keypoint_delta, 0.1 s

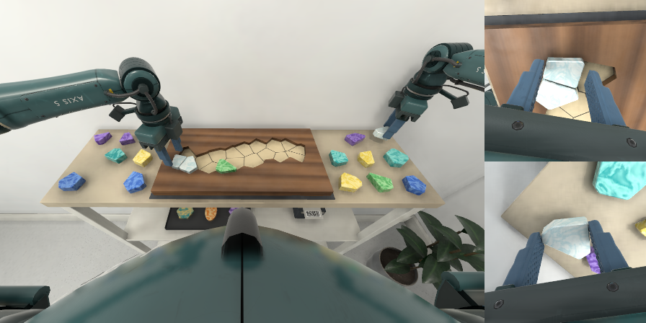R 469 369 445, 0 100 1, -49 1 -87, 51. L -192 364 332, 0 100 1, 26 0 97, 47. Base. Head 0 50. Camera 423, 0 77 64, 100 0 0

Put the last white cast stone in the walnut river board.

R463483494479500500521500500 L483494506497500501503500499 B500500500
